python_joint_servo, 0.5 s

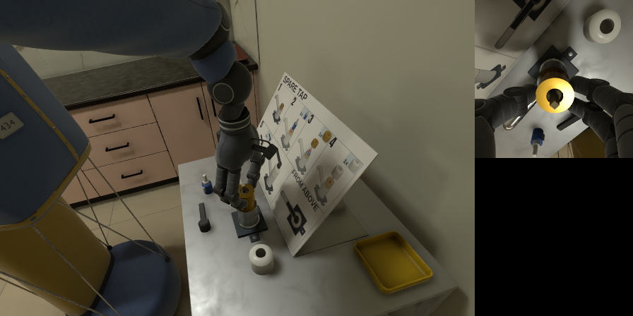R joints 125 31 -127 111 -64 22 -69, 727 -172 126, -1 0 -100, -59 -81 1, 36, tips 0 -31 176, 15 28 178, -15 28 178. Torso joints 635. Base. Camera 768 -580 561, -8 77 -63, 99 1 -12
arm.servo_j([2.177, 0.541, -2.221, 1.930, -1.112, 0.379, -1.209])
arm.gripper.move(0.036)
arm.move_thumb(0.000, -0.031, 0.176)
arm.move_index(0.015, 0.028, 0.178)
arm.move_middle(-0.015, 0.028, 0.178)
torso.move(0.635)
base.move(0.000, 0.000, 0.000)

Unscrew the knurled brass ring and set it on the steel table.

arm.servo_j([2.250, 0.568, -2.183, 1.938, -1.184, 0.452, -1.069])
arm.gripper.move(0.021)
arm.move_thumb(0.000, -0.013, 0.170)
arm.move_index(0.015, 0.015, 0.174)
arm.move_middle(-0.015, 0.015, 0.174)
torso.move(0.637)
